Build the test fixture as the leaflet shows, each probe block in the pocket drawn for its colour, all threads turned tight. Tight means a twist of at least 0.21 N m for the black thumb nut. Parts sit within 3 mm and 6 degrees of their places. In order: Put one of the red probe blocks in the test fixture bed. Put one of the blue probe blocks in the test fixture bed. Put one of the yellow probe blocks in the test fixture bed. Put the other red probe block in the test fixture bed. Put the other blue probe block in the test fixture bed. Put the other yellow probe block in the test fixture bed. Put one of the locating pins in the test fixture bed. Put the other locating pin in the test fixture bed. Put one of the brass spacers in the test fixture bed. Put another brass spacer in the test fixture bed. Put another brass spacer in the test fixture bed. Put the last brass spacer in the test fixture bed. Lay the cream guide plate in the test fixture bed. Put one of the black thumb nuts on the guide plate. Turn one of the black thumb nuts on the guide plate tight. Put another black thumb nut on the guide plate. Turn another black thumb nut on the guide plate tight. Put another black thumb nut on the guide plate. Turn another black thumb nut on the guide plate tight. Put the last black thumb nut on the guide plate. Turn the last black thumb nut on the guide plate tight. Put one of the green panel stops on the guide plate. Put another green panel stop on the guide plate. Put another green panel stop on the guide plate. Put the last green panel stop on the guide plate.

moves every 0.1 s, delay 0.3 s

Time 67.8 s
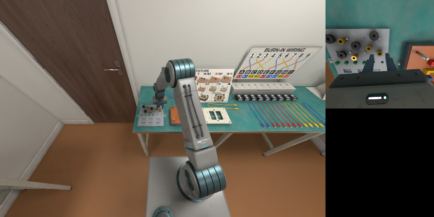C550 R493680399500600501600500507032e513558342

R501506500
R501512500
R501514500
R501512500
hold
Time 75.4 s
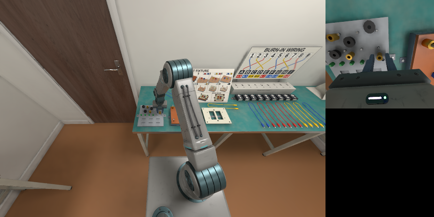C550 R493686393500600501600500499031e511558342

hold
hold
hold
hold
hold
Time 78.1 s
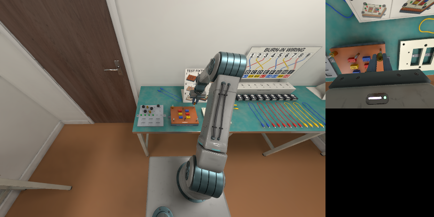C550 R566667400501600501600499499016e552550336

R500502501
R500506501
R500511501
R499515500
R500519500
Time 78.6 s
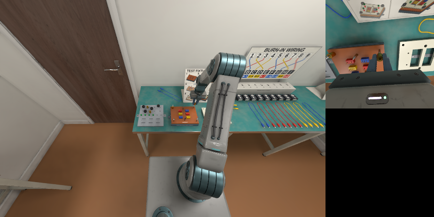C550 R566669401501600501600499499016e552550337

R500520500
R500517500
R500510500
R500505500
hold
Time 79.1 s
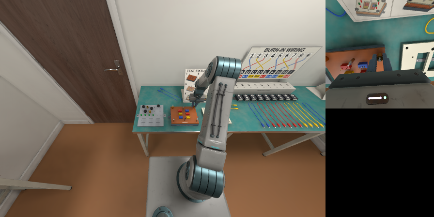C550 R566678401501600501600499499016e553555341

hold
R500500500500500500512
hold
hold
hold
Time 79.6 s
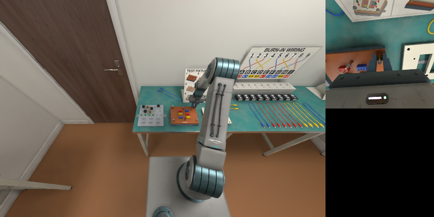C550 R566679401501600501600499499021e553556341

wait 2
R500493500
R500484500
R499472499
R495464499
R481463499500499501500
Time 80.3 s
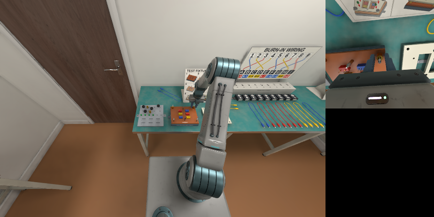C550 R566674401501600501600499499028e553554340

R465468498500499500503
R454478497500499500500
R449486496499498500500
R448493496
R447497496500499500500
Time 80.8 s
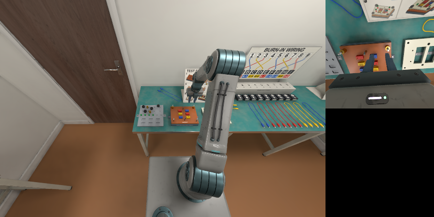C550 R553659400500600501600500500031e545544332

R447499496500498500500
R447502496
R447505496500499500500
R447507496500499500500
R447508496500498500500
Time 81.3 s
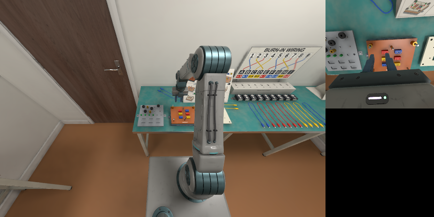C550 R522658398501600501600499503031e531542331

R448511496
R448514496500499501500
R449516496500498501500
R451519496
R453523496
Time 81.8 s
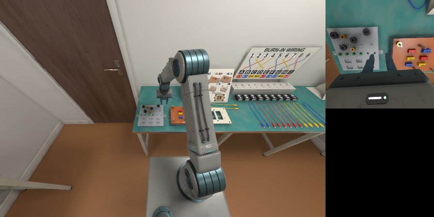C550 R494664397500600501600500505031e517546333

R460527497501499500500
R469529498
R482525499
R493518500
R499509500
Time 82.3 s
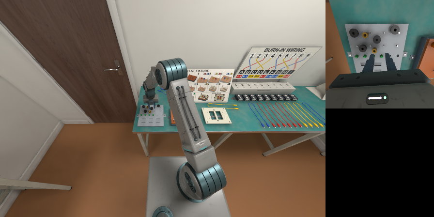C550 R474676395500600501600500507031e503557338

hold
hold
hold
R500505500
R500511500
R500514500
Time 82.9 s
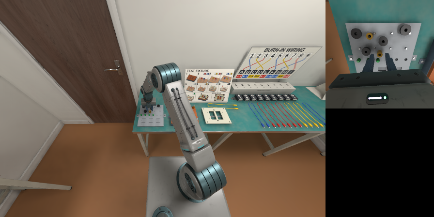C550 R472680395500600501600500507031e501560339

R500512501
R500507500
hold
hold
R501499500499500500478
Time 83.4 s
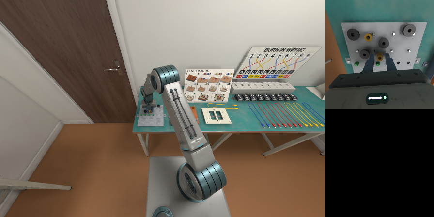C550 R472686395500600501600500507031e500564341

hold
R500500500
hold
hold
hold
R501494500
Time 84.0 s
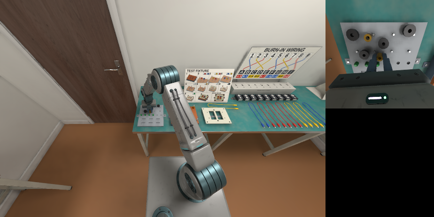C550 R472686395500600500600500507016e500564341

R502487499
R508477495
R517471490
R528470485500501500500
R536474480500502500500
R540479478500502500500
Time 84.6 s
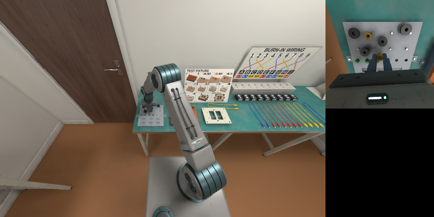C550 R474679394500600501600500507016e504556337

R542482476500502500500
R543486476499502500500
R544489476499503500500
R544492476
R543494476500502499500
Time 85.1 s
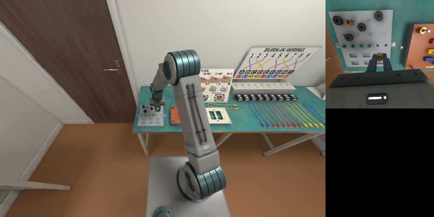C550 R494667383500600501600500504016e516541327

R539498477500502499500
R533503481500502500500
R522507488
R512509493
R505506497
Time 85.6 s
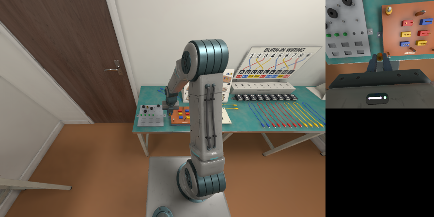C550 R516664370500600501600500500016e527533320

hold
hold
hold
R499503501
R499507502499500500500
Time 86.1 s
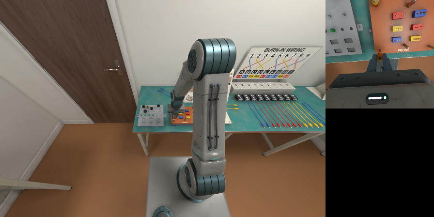C550 R520667367500600501600500499016e528534321

R500511501
R500514500
R500518500
R500521500
R500517500
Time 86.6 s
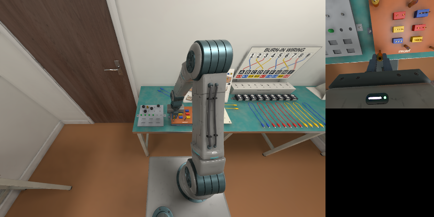C550 R520671368500600500600500499016e528536324

R500511500
hold
hold
hold
hold
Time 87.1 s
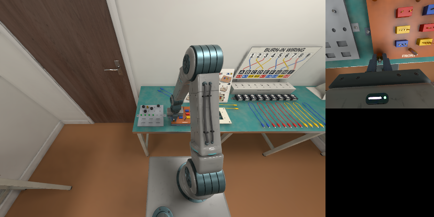C550 R520679368500600500600500499016e527541330

R500500500
hold
hold
hold
R500500500500500500512
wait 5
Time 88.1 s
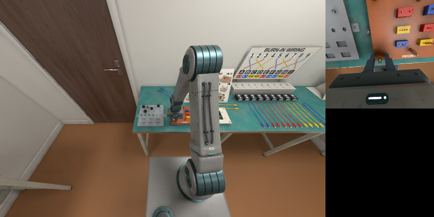C550 R520679368500600500600500499028e527541330

R500494500
R500486500
R500474501500501500500
R498466502500502500500
R488463508500507500500
R478467515500512500503
R472477521500516500500
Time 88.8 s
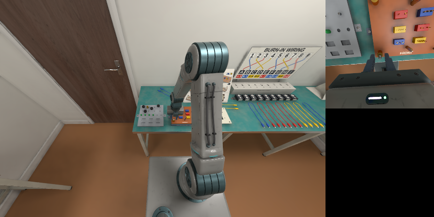C550 R520669368500600500600500498028e528535322

R470486522500517500500
R469493522500518500500
R469497522500518500500
R470500522500518500500
R470502523500517500500
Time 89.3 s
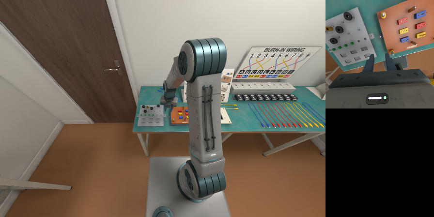C550 R504657380500600501594500467031e520534320

R470504522500517500500
R470507522500518500500
R469509522500518500500
R469510522501518500500
R470512522501517500500
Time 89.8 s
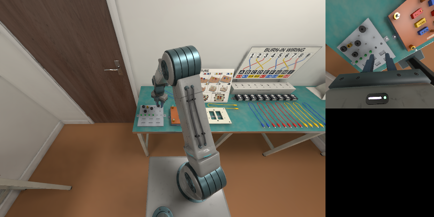C550 R488659392500600500579500438031e508543326

R470515522501517501500
R470520523500517501500
R471524522500517500500
R474528518500515500500
R480530514501512500500
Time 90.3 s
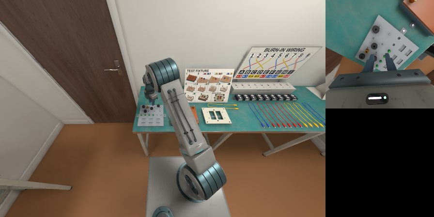C550 R474666403500600500557501418031e496557334

R489526509501507500500
R495519504501503501500
R499509501
hold
R500500500500500500500
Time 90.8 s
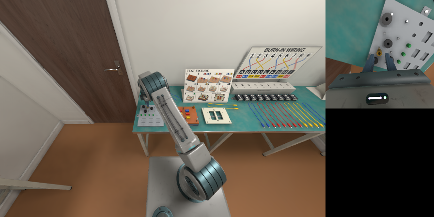C550 R465680409500600501541501409031e489572340

hold
hold
R501505500
R501511500
R500514501
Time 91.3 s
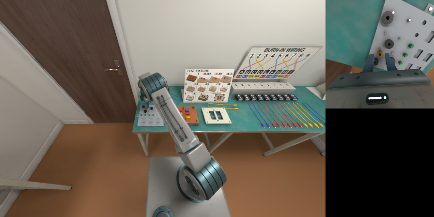C550 R465681409499600501541501409031e489572340

R500512500
R500506500
hold
R500500500
R500500500500500499478
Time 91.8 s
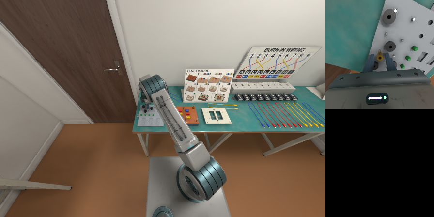C550 R465686409500600501541501409031e488576342

R500500500
hold
hold
hold
hold
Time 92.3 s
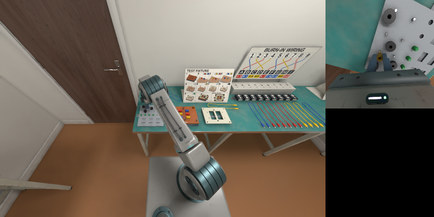C550 R465686409500600501541500409017e488576341

R501493500
R503485499500499500500
R514477494500495500500
R526474489500491500500
R538475485500488500500
R544478482500487500500
R547482481499485500500
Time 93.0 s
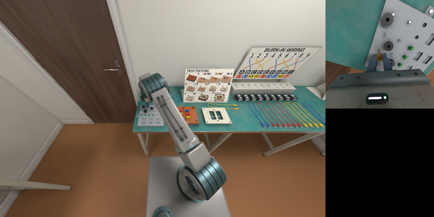C550 R469679408500600501546501411017e492567339

R548484480499484500500
R549486480500484500500
R549487480500485500500
R549489480499485499500
R549490480499484499500
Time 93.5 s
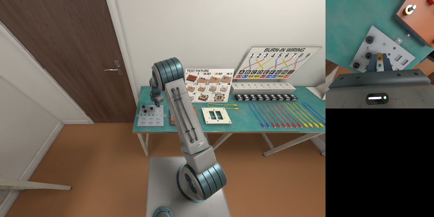C550 R495668397500600501570501428017e508549333

R550491480500484500500
R550492480500484500500
R550493480500484500500
R550494480499484500500
R550496479499484500500
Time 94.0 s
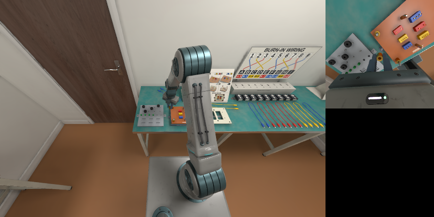C550 R521663386500600501587501452017e525539327

R550497479500484500500
R549499480500484500500
R549502480500485499500
R546506482500486499500
R540510484500487500500
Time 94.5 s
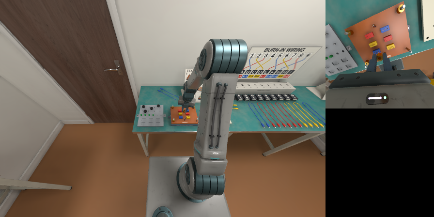C550 R548661374500600501598500480017e541533320

R527512489500491500500
R514512494
R505508497500498499500
R501503499
hold
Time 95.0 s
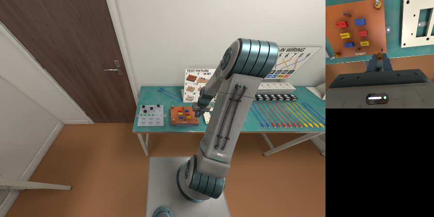C550 R565666367500600501600500498017e552534319

hold
R500503501
R500507501
R500511500
R500514500
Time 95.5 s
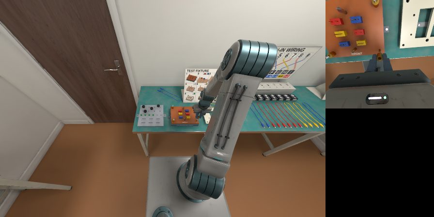C550 R565668367501600501600499499017e552535320

R500519500
R500520500
R500516500
R500510500
R500505500500500501500
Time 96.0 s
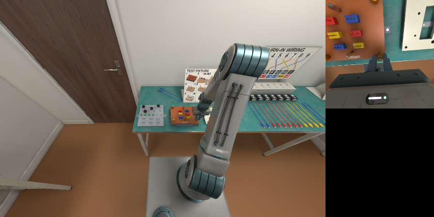C550 R565677367501600501600499499017e554540326

hold
hold
hold
R500500500500500500511
hold
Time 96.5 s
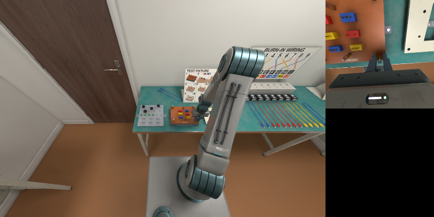C550 R565679367500600501600500499017e555542327

hold
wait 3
R500494500
R500486500
R501475500
R504467502
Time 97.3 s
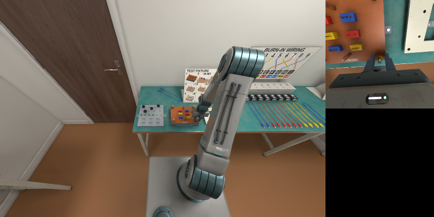C550 R565678367500600501600500499028e555541327

R517469508
R532477516499500500503
R542490521
R545500522
R545507522
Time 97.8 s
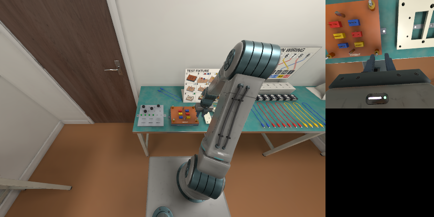C550 R573664370500600501600500499031e556535319

R545511522
R545515522
R543518521
R538520518
R532521515500501500500
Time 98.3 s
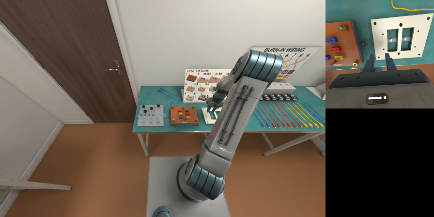C550 R599668383500600500600500499031e569546326

R520518510
R511514506
R503507502
hold
R500500500
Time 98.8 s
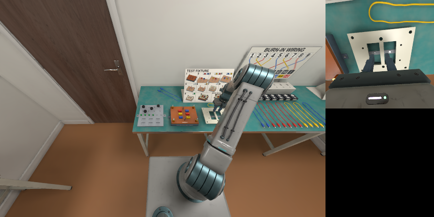C550 R611678388499600499600501498031e578559332

hold
R500501500
R501504499
R502509499501499499500
R503516499
R502520499
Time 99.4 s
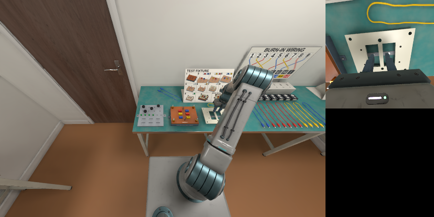C550 R612679388500600500600500498031e579560333

R501518500
R500512500
R500505500
hold
hold
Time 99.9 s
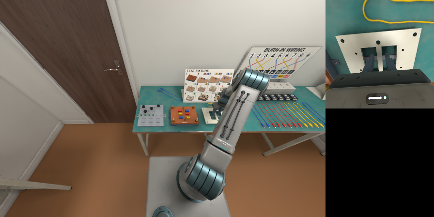C550 R612687388500600500600500499031e581565335

R500500500500500500469
hold
hold
hold
hold
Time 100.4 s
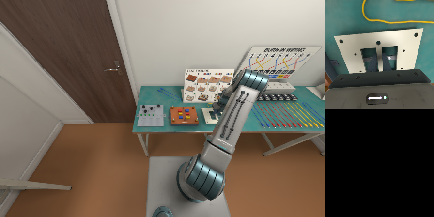C550 R612687388501600500600499499014e581565335

hold
R500493500
R498485500
R492472500
R483463500
R470462499
R459467499
R452474499
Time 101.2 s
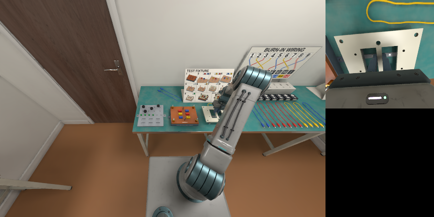C550 R607675388501600501600499499014e577558332

R450479499
R448484499
R447487499
R446491499
R446494498
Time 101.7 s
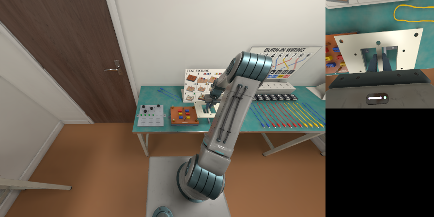C550 R581663388501600501600499499014e561544328

R446498498
R447502499
R453508499
R461513499
R475516499
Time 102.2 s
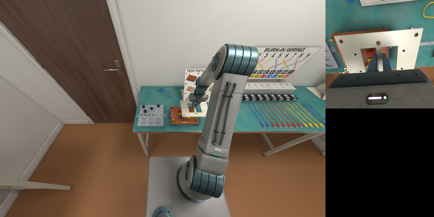C550 R553662388501600501600499499014e546539327

R487514500
R496508500
hold
hold
hold
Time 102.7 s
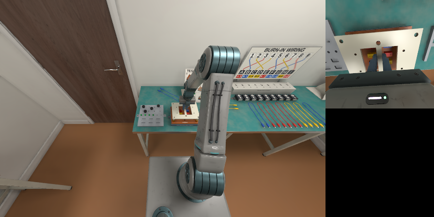C550 R543669387500600501600500499014e540542331

R500500500
R500502500
R500504500
R501505500
R501505500
R500504500
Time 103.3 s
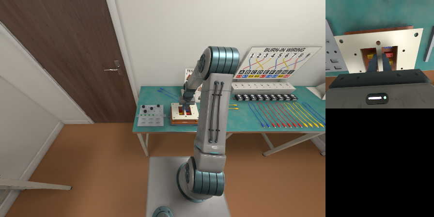C550 R543670387500600501600500499014e541543332

R500504500
R500505500
R500505500
R500504500
R500504500
